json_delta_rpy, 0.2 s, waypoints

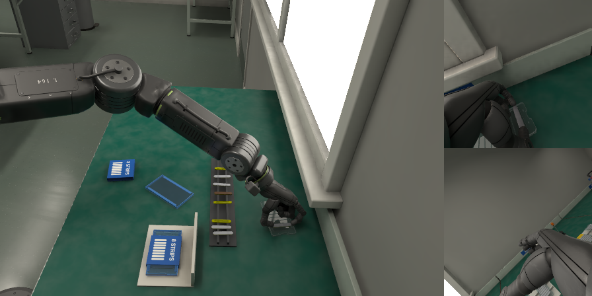R 487 -30 321, -15 98 -10, 98 16 8, 81, tips 13 -10 103, 18 89 104, 3 90 105, -11 90 102, -24 88 86. L 416 745 14, 30 -16 -94, -45 -89 1, 25, tips 13 -14 90, 13 -66 92, 5 -36 58, -8 -35 51, -18 -33 47. Base. Camera 740 303 630, -63 49 -61, 58 81 5

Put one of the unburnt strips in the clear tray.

{"right": {"position": {"x": -1.2, "y": -0.4, "z": 0.4}, "rotation": {"roll": 0.1, "pitch": -0.1, "yaw": 0.0}}, "left": {"position": {"x": 1.5, "y": 3.4, "z": -4.3}, "rotation": {"roll": 0.5, "pitch": -0.1, "yaw": -0.3}, "grip": 0.26, "thumb": {"thumb_x": -0.2, "thumb_y": -2.0, "thumb_z": -0.7}, "index": {"index_x": 0.3, "index_y": 2.8, "index_z": -1.4}, "middle": {"middle_x": 0.0, "middle_y": 0.0, "middle_z": -0.1}, "ring": {"ring_x": -0.1, "ring_y": -0.2, "ring_z": -0.1}, "little": {"little_x": 0.2, "little_y": 0.0, "little_z": -0.1}}, "base": {"forward": -0.6, "left": 0.1, "turn_left": 0.0}}
